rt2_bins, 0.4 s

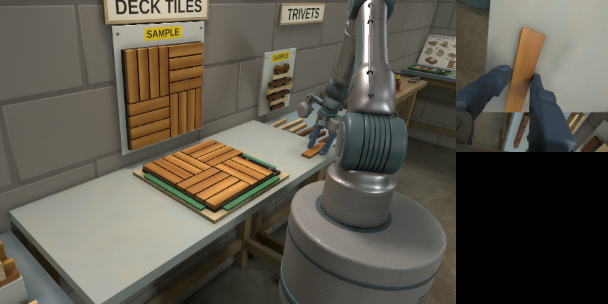R 376 -451 20, 25 0 -97, 97 0 25, 40. Base. Camera -194 740 582, 58 -69 -43, -75 -66 5

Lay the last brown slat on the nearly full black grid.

0 128 128 125 127 128 128 152 128 128 128
